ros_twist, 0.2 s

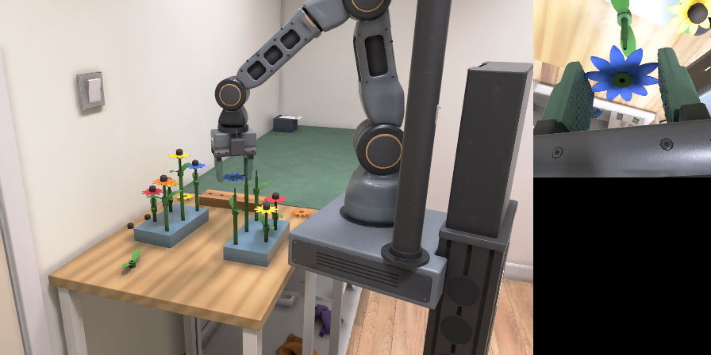R 352 152 220, 0 1 -100, -67 -74 -1, 56. Base. Camera -246 964 544, 50 -81 -31, -85 -53 1

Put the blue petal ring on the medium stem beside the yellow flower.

twist: {linear: {x: 0.011, y: -0.048, z: 0.001}, angular: {x: 0.03, y: -0.02, z: 0.08}}
gripper: {position: 0.050}
cmd_vel: {linear: {x: 0.000, y: 0.000}, angular: {z: 0.00}}
